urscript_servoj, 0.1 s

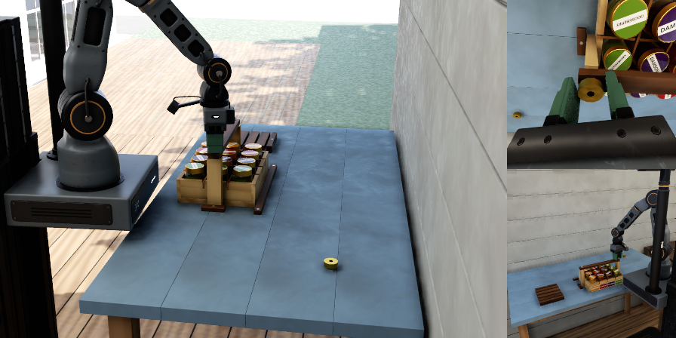R joints -24 4 135 0 40 -167, 338 125 966, 0 1 -100, -19 98 1, 36. Torso joints 513. Base. Camera 562 -1474 1492, -8 94 -34, 100 8 1
servoj([-0.4184, 0.0706, 2.3647, 0.0085, 0.7061, -2.9168])
rq_move(157)
set_torso([0.513])
set_base([0.000, 0.000, 0.0000])

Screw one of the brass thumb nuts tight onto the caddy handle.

servoj([-0.4187, 0.0726, 2.3646, 0.0085, 0.7042, -2.9150])
rq_move(195)
set_base([0.000, 0.000, -0.0004])
